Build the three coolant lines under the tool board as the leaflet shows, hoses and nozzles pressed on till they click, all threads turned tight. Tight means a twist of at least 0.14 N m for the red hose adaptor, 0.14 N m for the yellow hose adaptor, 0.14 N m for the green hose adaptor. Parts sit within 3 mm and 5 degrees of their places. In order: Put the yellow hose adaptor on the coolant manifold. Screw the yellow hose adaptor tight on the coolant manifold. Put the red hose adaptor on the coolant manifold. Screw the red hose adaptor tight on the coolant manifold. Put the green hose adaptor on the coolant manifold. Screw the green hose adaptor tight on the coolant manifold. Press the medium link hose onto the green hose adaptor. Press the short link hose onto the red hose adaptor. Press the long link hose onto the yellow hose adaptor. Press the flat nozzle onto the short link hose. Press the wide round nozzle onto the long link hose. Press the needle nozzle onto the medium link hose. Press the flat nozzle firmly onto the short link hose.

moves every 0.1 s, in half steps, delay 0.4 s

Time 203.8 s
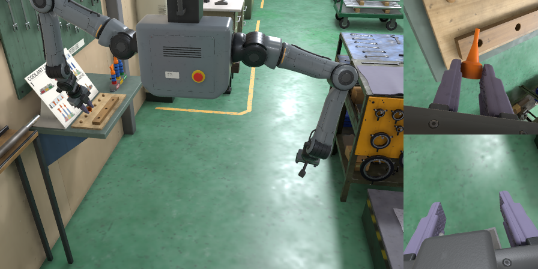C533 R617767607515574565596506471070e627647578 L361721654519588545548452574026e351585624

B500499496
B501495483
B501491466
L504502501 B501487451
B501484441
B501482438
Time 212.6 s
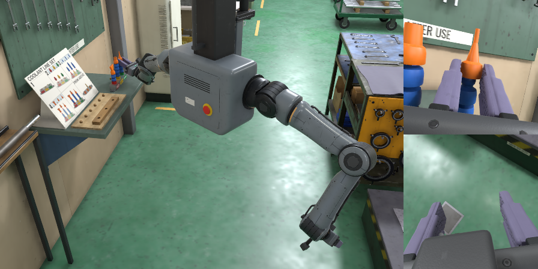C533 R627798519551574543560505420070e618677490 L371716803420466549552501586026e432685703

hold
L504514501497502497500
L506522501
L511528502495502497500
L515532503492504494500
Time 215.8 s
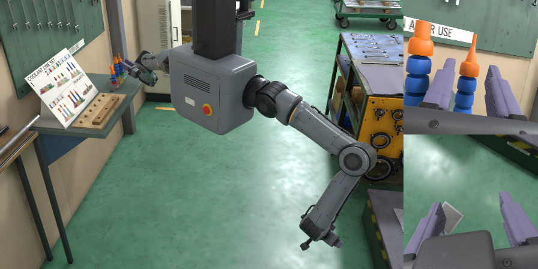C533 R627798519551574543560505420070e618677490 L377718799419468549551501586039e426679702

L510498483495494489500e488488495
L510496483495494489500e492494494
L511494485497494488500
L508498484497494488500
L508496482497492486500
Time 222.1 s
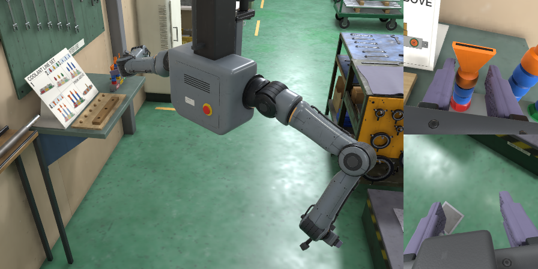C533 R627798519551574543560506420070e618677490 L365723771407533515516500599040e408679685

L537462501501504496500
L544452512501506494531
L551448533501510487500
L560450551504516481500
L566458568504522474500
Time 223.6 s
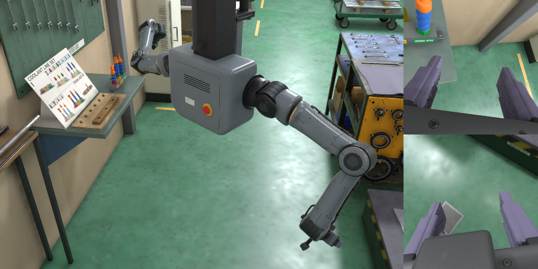C533 R627798519551574543560506420070e618677490 L410704808450570551550475583071e423680699

L527514524503510489500
L511510512
hold
L500502500
hold
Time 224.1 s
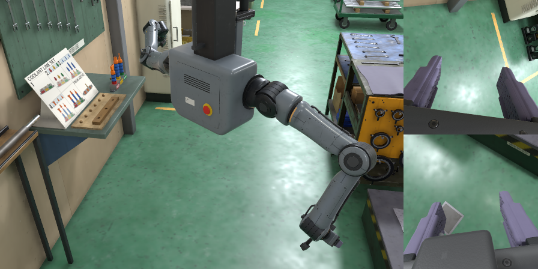C533 R627798519551574543560505420070e618677490 L426708824478576561558460571071e433677706

hold
hold
hold
hold
hold
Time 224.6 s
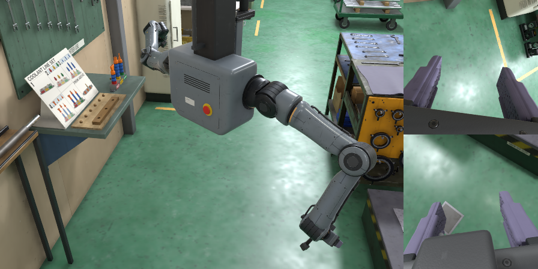C533 R627798519551574543560505420070e618677490 L427709825479576562558459570071e434678707

hold
hold
hold
hold
hold
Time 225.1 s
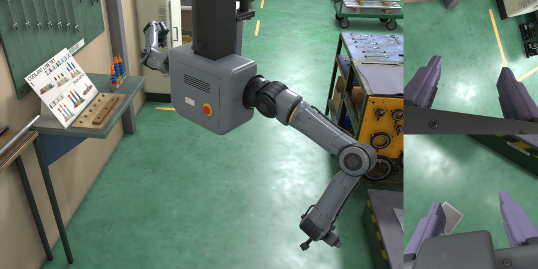C533 R627798519551574543560505420070e618677490 L427709825479576562558459570071e434678707

done
